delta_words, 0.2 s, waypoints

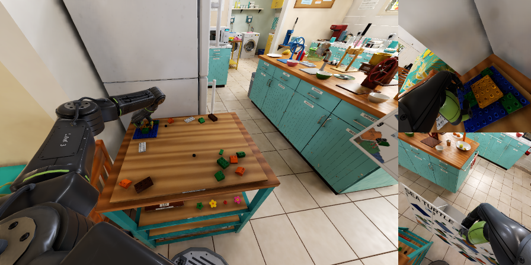R 641 73 133, -35 91 22, 93 32 18, 0, tips 15 40 124, 19 54 125, 5 53 125, -12 51 122, -27 51 109. L -307 466 573, -3 100 4, 99 3 12, 14, tips 17 -27 106, 18 -67 107, 6 -45 63, -10 -43 57, -22 -42 52. Base. Head 24 41. Camera 1362, 0 66 75, 100 0 0

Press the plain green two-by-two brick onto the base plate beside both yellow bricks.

R up 1 near 1 tipaway 0 open 1t502519492i501485494m500499499r500498499l500500500 L right 1 up 10 near 1 tipaway 0 open 1t500501499i500500500m500502508r500501504l501503503 B500500500
